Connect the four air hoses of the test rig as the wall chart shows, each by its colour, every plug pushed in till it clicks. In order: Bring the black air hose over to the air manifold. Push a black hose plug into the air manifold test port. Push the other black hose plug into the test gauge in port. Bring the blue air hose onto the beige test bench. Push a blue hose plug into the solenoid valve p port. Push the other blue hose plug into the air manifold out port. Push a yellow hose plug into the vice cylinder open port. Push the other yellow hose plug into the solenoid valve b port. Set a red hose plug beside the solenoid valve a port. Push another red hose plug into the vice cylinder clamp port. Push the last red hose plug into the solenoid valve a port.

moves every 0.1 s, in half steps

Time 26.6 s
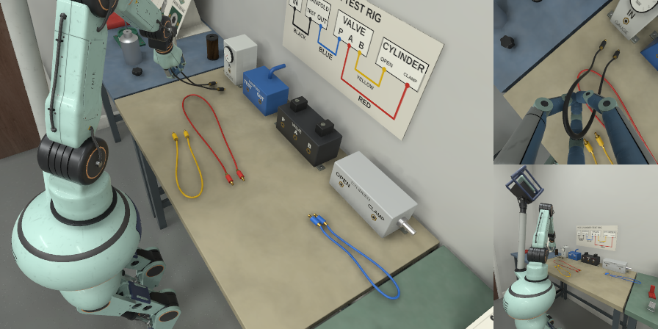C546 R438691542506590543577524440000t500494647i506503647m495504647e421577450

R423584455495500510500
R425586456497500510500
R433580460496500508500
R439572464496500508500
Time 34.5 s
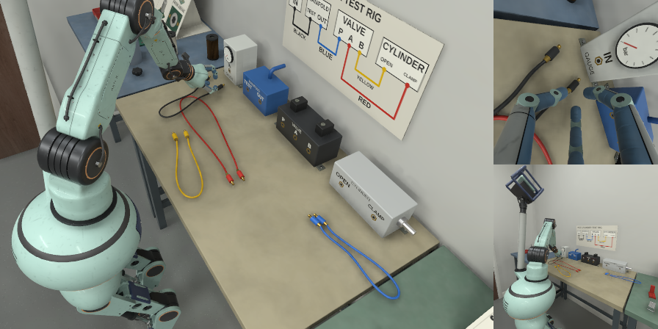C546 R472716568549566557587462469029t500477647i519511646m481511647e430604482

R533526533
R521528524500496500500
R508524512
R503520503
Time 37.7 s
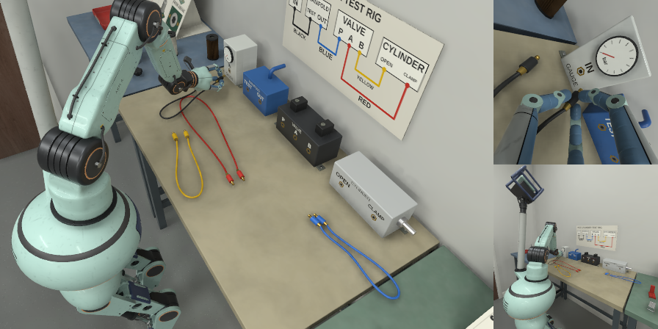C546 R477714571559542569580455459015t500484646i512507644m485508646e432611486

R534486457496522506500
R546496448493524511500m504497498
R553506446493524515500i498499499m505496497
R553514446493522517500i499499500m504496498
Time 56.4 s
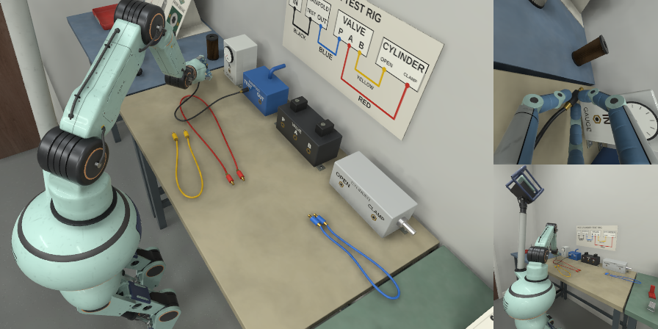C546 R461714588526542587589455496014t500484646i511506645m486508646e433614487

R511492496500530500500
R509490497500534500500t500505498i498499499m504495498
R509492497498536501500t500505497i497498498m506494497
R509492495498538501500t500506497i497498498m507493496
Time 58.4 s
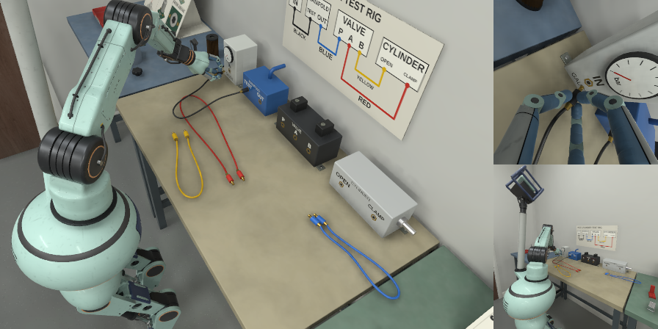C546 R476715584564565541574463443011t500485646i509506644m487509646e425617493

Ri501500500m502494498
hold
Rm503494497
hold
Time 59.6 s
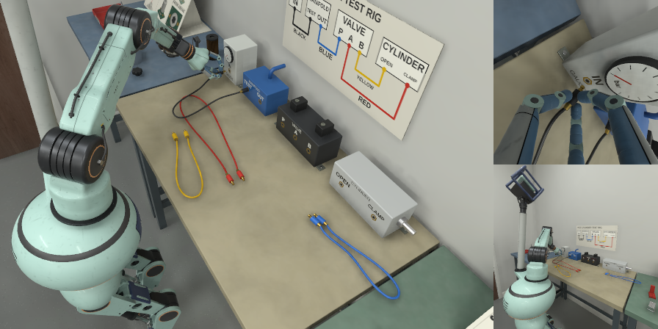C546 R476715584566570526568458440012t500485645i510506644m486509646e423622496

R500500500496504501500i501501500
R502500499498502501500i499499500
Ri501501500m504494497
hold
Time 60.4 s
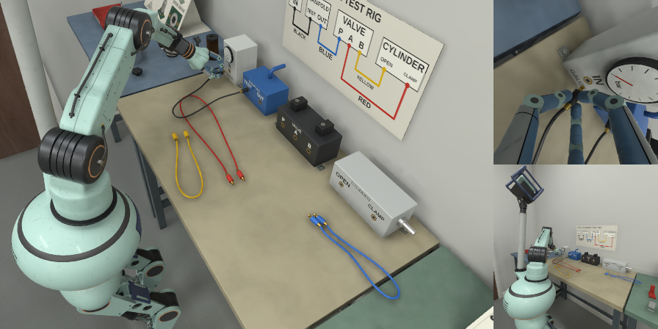C546 R476715584566571524568457440012t500485645i510506644m486509647e423623496

Rm505493497
R501498502i501501501m504494497
R507494508497502503500i499500500
R513494512494502506500i501501501
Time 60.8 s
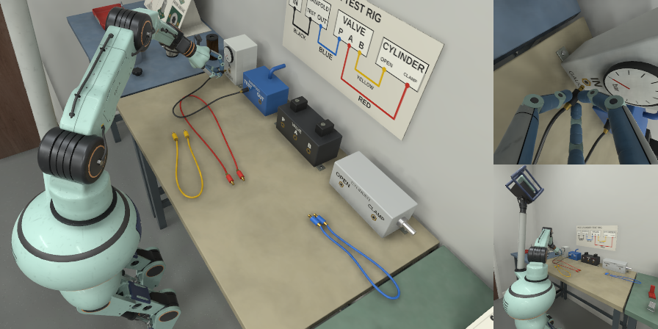C546 R477714585566572523568457440013t500485645i510506645m487509647e423624497

R512496511i499499499
R511500507
R510502503i499500499m505493496
R508506499t500506497i498499499m507492495
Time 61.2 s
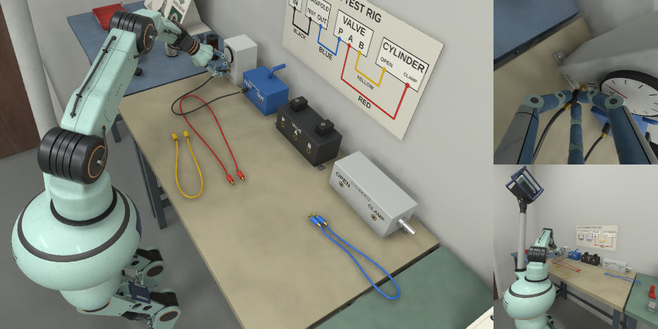C546 R480714586565573522568457441012t500485645i510506644m487509646e424627497

R506506500i497499499
R506504500498502501500
R505500502i499499499
R506496504497500503500
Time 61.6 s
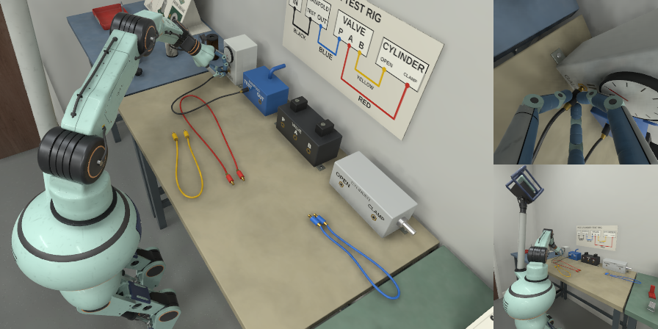C546 R481715587564574520568457441011t500485645i508505643m487508646e425628498

R506496504497500503500
R506496506t500507497i500499500m508491495
R508496506498500501500t500509496i500499500m510490493
R510498505t500510495i500498500m512490492
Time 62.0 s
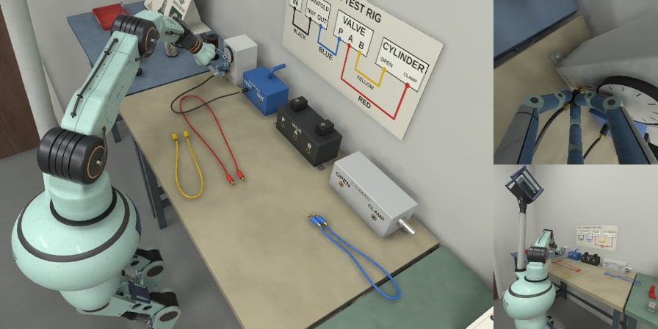C546 R481714587563575519569457441008t500485645i504504641m486507646e425630498

R508500506i502499501
Ri505500502
Rt500504499i501500500m508496496
Rt500503499i500499500m508498497
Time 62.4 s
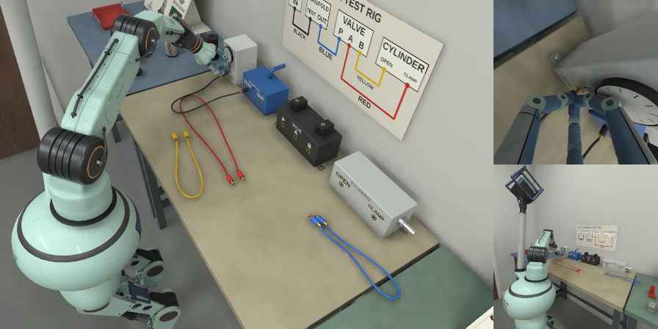C546 R482714587564575519568457441000t500490643i502503640m491502643e425630498

hold
Rt500504498m509497496
Rt500504499
Ri500498500
hold
Rt500505498i499498500m510497496
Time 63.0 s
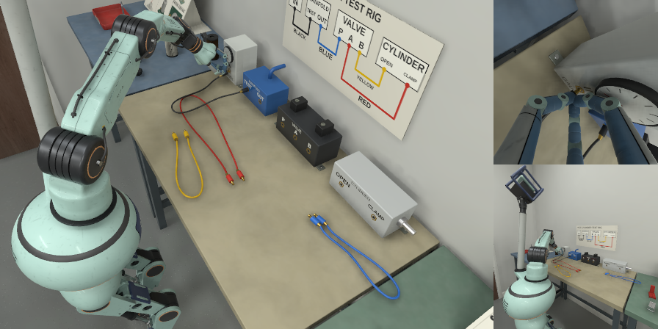C546 R482714587564575519568457441000t500491644i502503641m491503644e425630498

hold
Ri498498499
Rt500506498m511496495
Rt500506497i498497498
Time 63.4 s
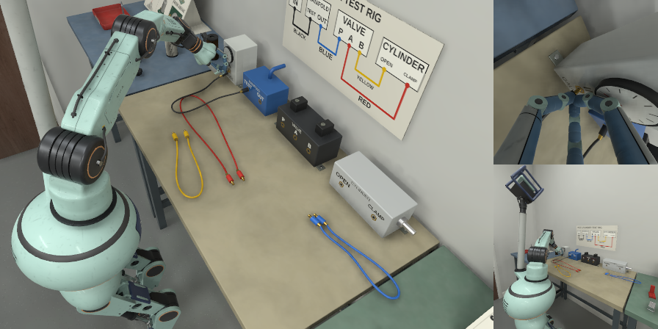C546 R482714587564575519568457441000t500491644i502503641m491503645e425630498

hold
Rt500506497i497497498m511496494
hold
hold
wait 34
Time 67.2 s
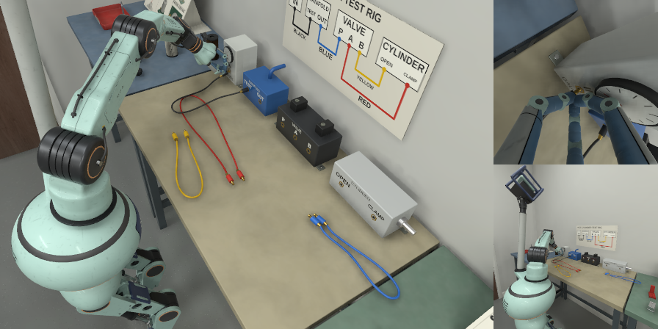C546 R482714587564575519568457441000t500491645i502503641m491503645e425630498

hold
hold
hold
hold
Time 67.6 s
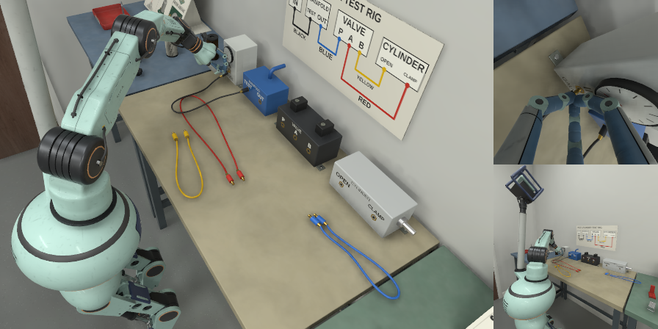C546 R482714587564575519568457441000t500491645i502503641m491503645e425630498

hold
hold
hold
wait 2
R503500501
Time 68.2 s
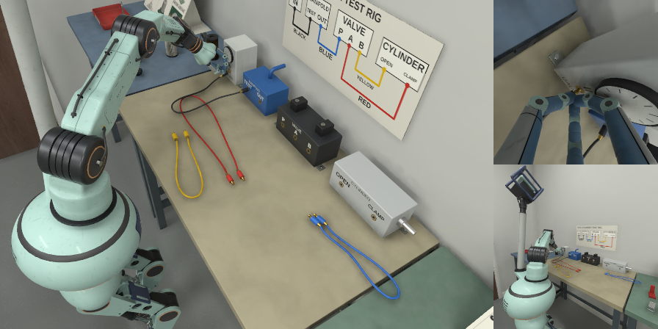C546 R482714587564575519568457441000t500491645i502503641m491503645e425630498

R500498500t500504498i500498500m508498496
R499496498t500494501i509504503m498503500
R497494497t500487502i516508505m491508502
R496492495508494497500t500487502i517509505m489508502
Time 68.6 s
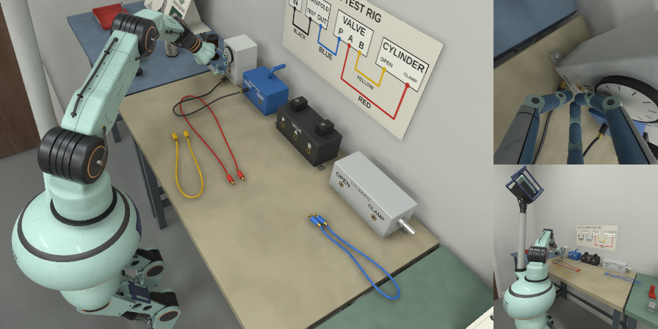C546 R481713587564575520569457441010t500483646i507504643m487507646e425629498

R497490491514486493500i518510505
R499492484518482490500i518510504
R497494484519480489500i516509504
R495496485518480492500i513507503
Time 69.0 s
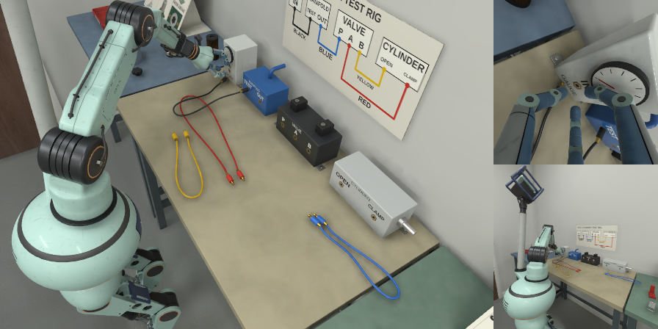C546 R480711584565565539573459446032t500477647i523513647m480511647e426618493

R494496487514482493500
R495498491508490497500i504502501
R497500497504496499500i495498499
Ri492496499
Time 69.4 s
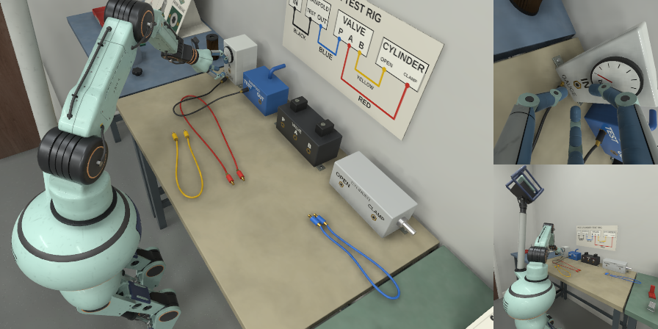C546 R479711583564561547576460449034t500477647i526515648m480511647e427614490

hold
Ri495497499
hold
hold
R489496491500498500500
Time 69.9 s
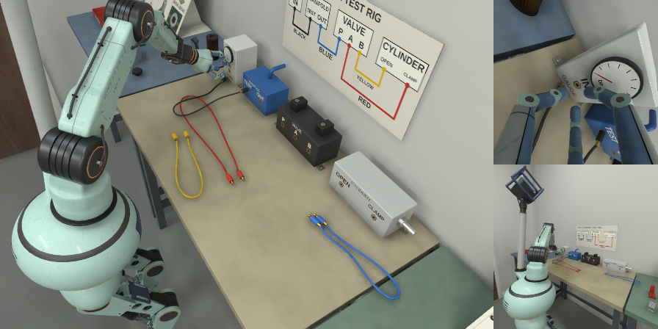C546 R479711583564561547576460449030t500477647i520512647m480511647e427614490

R480492484498496501500
R473488478499494503500
R473488476499492503500
R476488479498490501500
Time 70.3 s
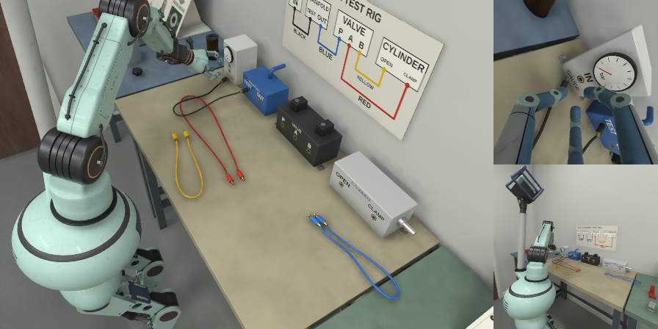C546 R473708579561562549579461452029t500477647i520511647m480511647e425608487

R483492481498488501500
R490498482499486503500
R495500487499486503500
R501504489498486501500
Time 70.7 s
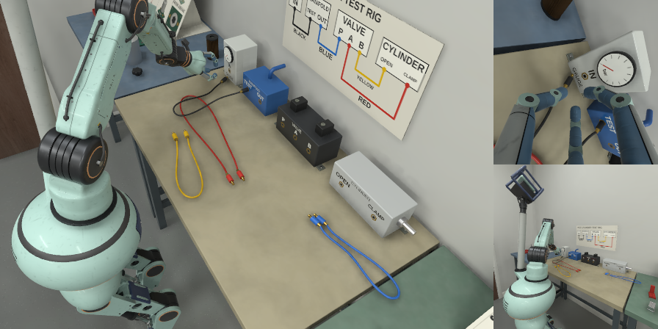C546 R470707575555563555583461461029t500477647i520511647m480511647e426604483

R506508492499488503500
R506512494499488503500
R507516495498488501500
R504520494498488501500
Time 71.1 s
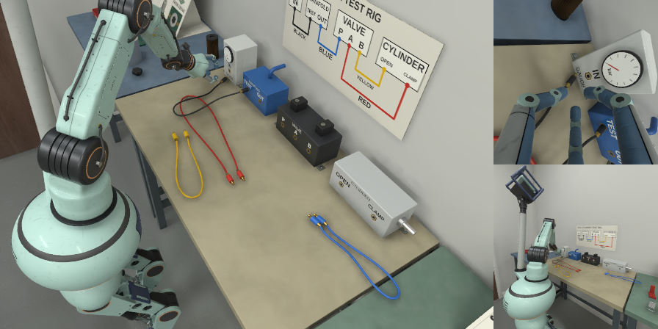C546 R471710574549564559587462469029t500477647i520511647m480511647e429603482

R502520495498490501500
R501516496498494501500
R501510496498496501500
R499506498
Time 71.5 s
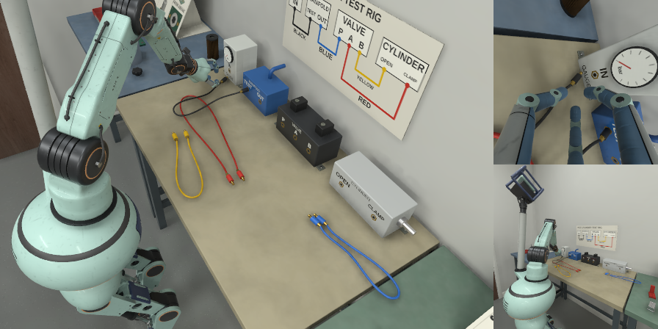C546 R471713573545566560589462475029t500477647i520511647m480511647e430604482

hold
hold
hold
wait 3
R510504509
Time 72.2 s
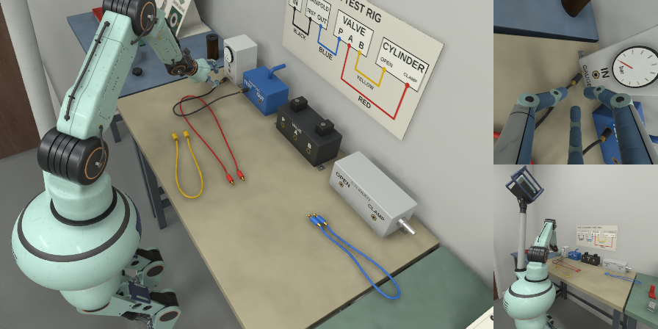C546 R471714573545566560589462475029t500477647i520511647m480511647e430605482

R517508519500498500500
R519510525500496500500
R520510527500496500500
R520510527500496500500
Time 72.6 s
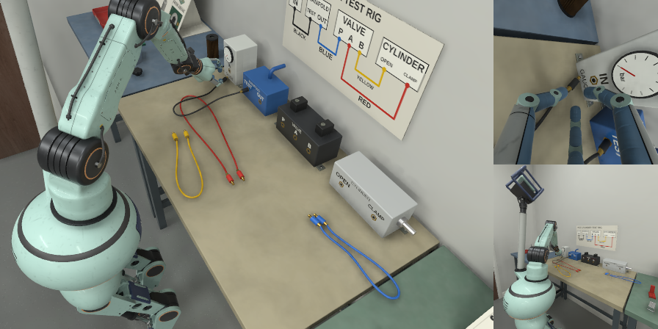C546 R475715577544566561589462476029t500477647i520511647m480511647e433609484

R519510523501494502500
R515508520502494499500
R512510517502494499500
R510510516500494500500
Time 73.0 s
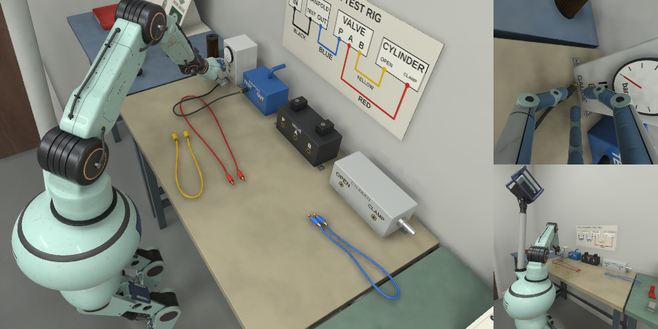C546 R479718583541565563590462480029t500477647i520511647m480511647e435613486

R509510514
R508510510500498500500
R507510508
R504510505
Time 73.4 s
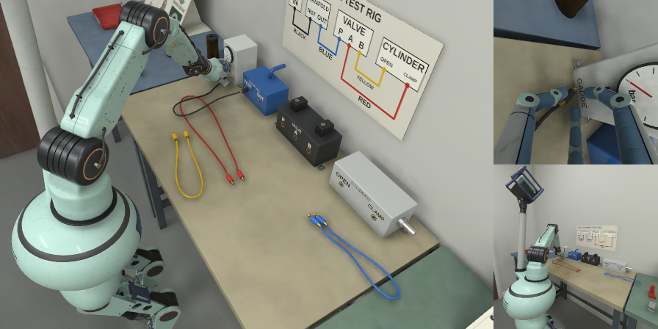C546 R481720585540566564591462482029t500477647i520511647m480511647e436616487

R501510504
R501512502
R500516500
R500516500
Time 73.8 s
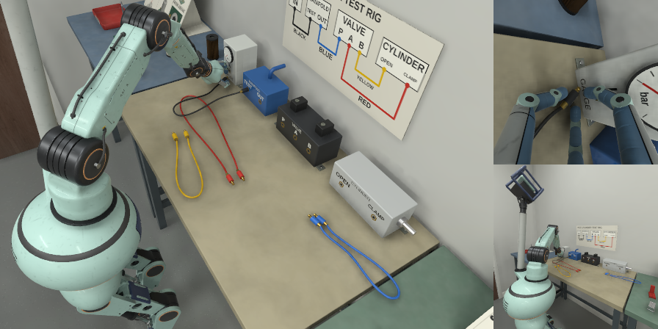C546 R481723585540566564591462482029t500477647i520511647m480511647e437619489

R500516500t500502500i499499500m501500500
R500514500t500504499i495497498m505497498
R502516499t500506498i491495496m509494496
R502516499t500507498i488493495m511492495
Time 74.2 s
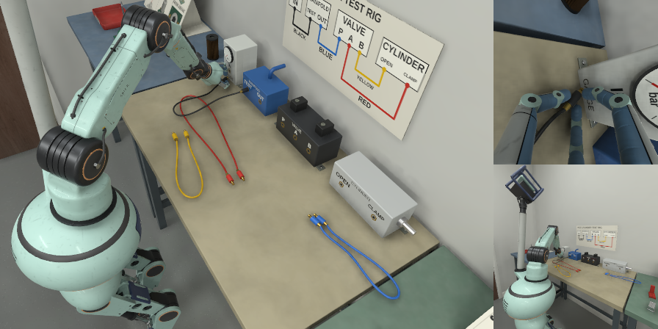C546 R481725586540565564591462482018t500484644i516509645m485510645e437620489

Rt500504499i491495496
hold
Rt500503499m507492496
hold
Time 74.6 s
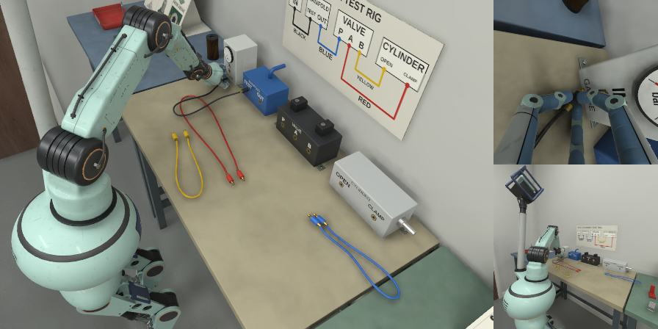C546 R481725586540565565591462482011t500486644i510505643m487510645e437620489

hold
R501504497502500499500
R501498497503500497500
R501490497510500492500
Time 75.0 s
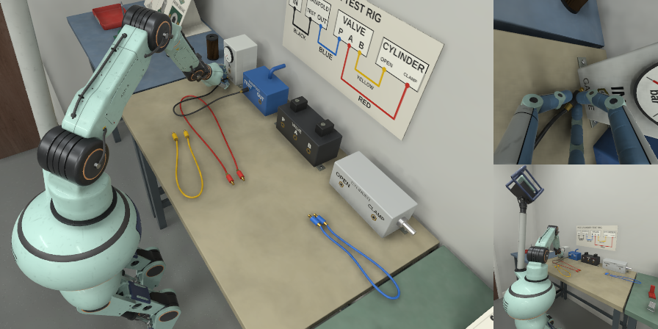C546 R481725585540564565590462481011t500485644i509505642m488510645e437620489

R499482496517500488500
R499476496521500486500t500502499i502501502m501495499
R499472496521500486500t500503499
R497468497519500489500
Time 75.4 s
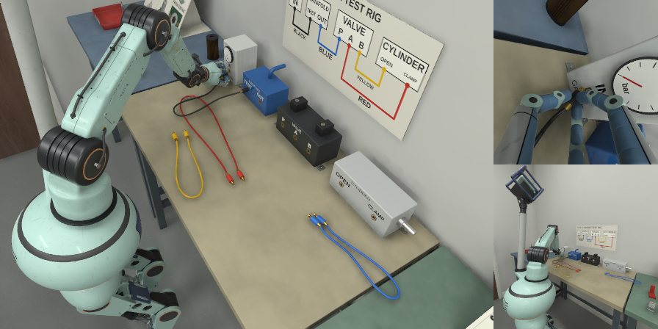C546 R481719585546550574587456476012t500484645i509505643m488509645e437618488

R497466499516500490500t500503499i502501501m500495499
R500478500t500501500i503502501m499497500
R500494500
R500500500502500499500t500503499i500501500m502497499
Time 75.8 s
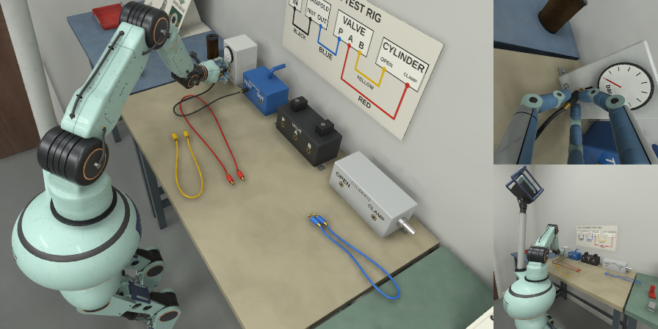C546 R480714585548543577585455473015t500483646i512507644m486508646e436617488

hold
hold
R497498497500508500500t500504499i499499500
R494496496500516500500m503496498
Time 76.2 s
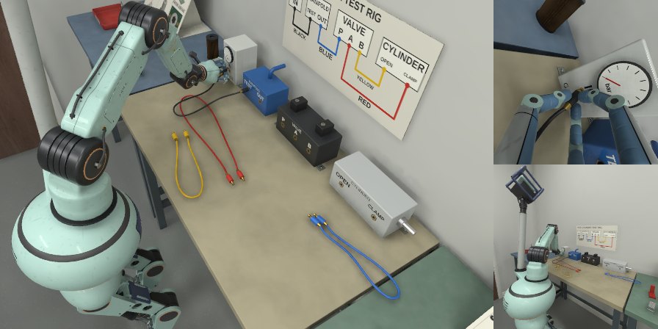C546 R480714584551542575584455469014t500484646i511507644m486508646e435617488

R489494493500520500500i499499500m504496498
R487494492500526500500t500504498
R486492490498530501500i499499500
R484490491499532503500t500505498i498499499m505494498
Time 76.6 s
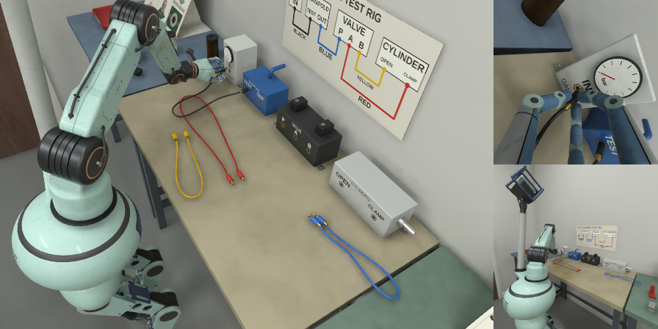C546 R478713582562542566577455456013t500485646i510506644m486509646e429616490

R482490491496532506500t500506498i497498499m506493497
R482492496493532509500t500507497i496498498m507492496
R486498503488526515500t500508496i495497497m508492494
R490506508486520522500t500509496i495497497m509491494
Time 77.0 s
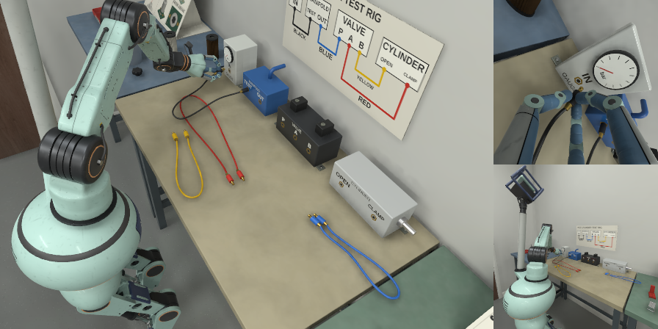C546 R475712581572552546569457441009t500485645i507504643m487509646e423616492

R496512512487512524500m510491494
R502512512490504520500t500508496i498499499m508491494
R506510511493500515500t500507497i500500501m507491495
R505508509493498511500t500506497i502501501m506492496
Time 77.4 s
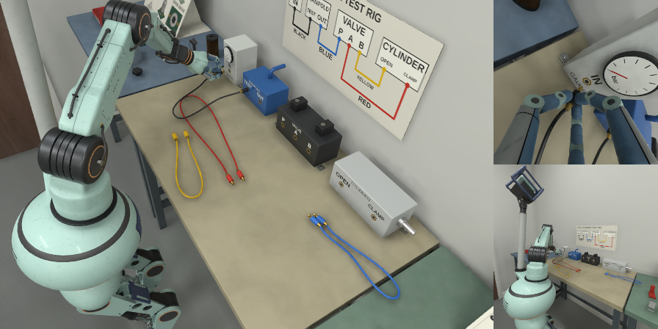C546 R475714583566564540572462441008t500486645i506503642m488509646e424617493

hold
R503502501499498503500m506491496
hold
R500500500501500502500
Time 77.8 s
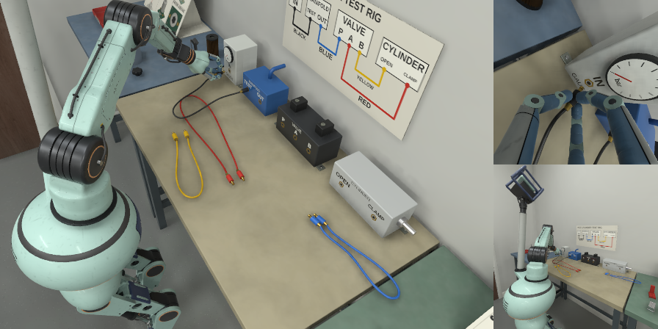C546 R476715584564566539574463443010t500486645i508504643m488509646e424618493

hold
hold
hold
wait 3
R510496505494506496500
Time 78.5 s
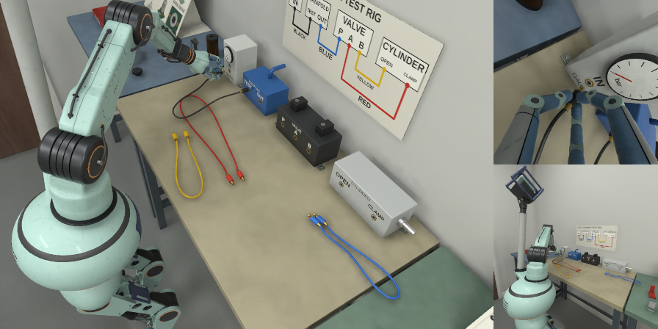C546 R475715584563567539574464443010t500486645i508504643m488509646e425618493

R518494509489512493500
R516498509492510496500
R511500507
R510500503
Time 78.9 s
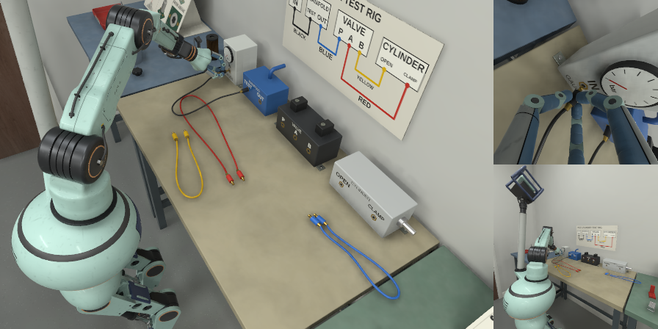C546 R479714586567567532569459440010t500486645i508505643m488509646e424622495

R508504499499500498500
R506506500
R505504502
R506500504497502499500
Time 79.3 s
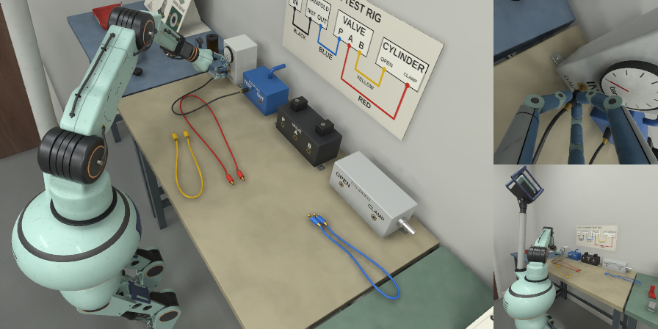C546 R480715586568566532569458441010t500486645i508505643m488509646e425624496

R504498505497504497500
R503498508497506497500
R505498507495506498500t500505498m503492497
R506498506t500504498i500501500m503493497
